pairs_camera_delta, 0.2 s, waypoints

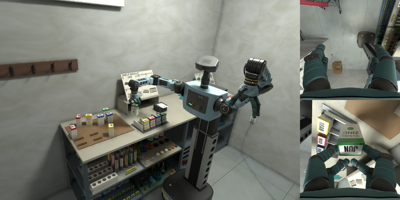R -128 34 1692, 5 76 65, -92 -22 32, 49, tips 18 -31 131, 19 34 131, -19 9 126, -19 -9 126. L 468 46 925, -6 91 41, -61 -35 71, 112, tips 19 66 131, 19 -66 131, -19 -66 131, -19 66 131. Base. Camera 969, 6 -91 -40

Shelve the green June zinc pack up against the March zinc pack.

R: position x=+21 y=-1 z=+4 rotation rx=+1.9 ry=-27.1 rz=-12.7 grip=-15 thumb thumb_x=+0 thumb_y=+18 thumb_z=-4 index index_x=+0 index_y=-28 index_z=-7 middle middle_x=+0 middle_y=+0 middle_z=+0 | L: position x=+0 y=+0 z=+0 | base forward=+0 left=+0 turn_left=+0.0
